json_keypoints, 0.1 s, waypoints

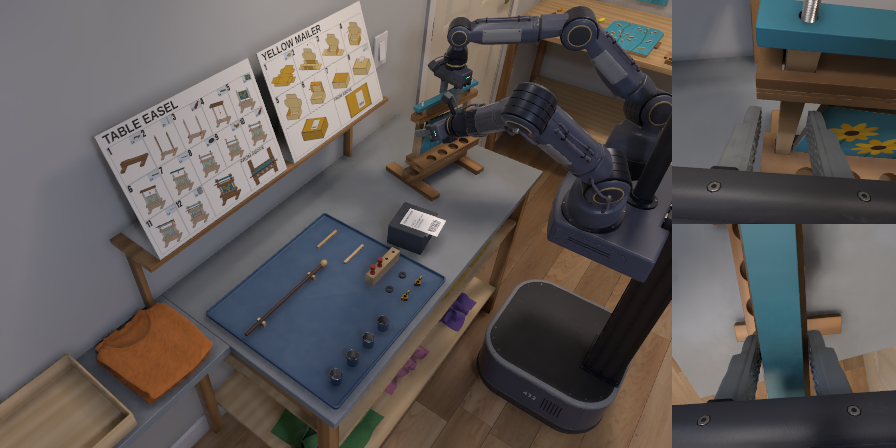R 581 43 271, 1 -1 -100, 97 -23 1, 36. L 585 173 228, 81 -19 -55, -23 -97 0, 35. Base. Camera -62 1449 1159, 45 -58 -69, -79 -61 0
{"right": {"points": [579.9, 44.5, 390.7, 554.2, 49.8, 270.4, 608.4, 37.1, 271.1]}, "left": {"points": [487.4, 195.8, 293.9, 578.6, 146.0, 227.8, 591.1, 199.6, 227.6]}, "base": [0.0, 0.0, 0.000]}

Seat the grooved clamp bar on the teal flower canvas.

{"right": {"points": [579.6, 44.4, 391.1, 558.8, 48.6, 270.8, 603.4, 38.2, 271.5]}, "left": {"points": [493.8, 195.9, 294.1, 584.1, 145.6, 227.2, 597.4, 199.0, 227.7]}, "base": [0.0, -0.5, 0.000]}
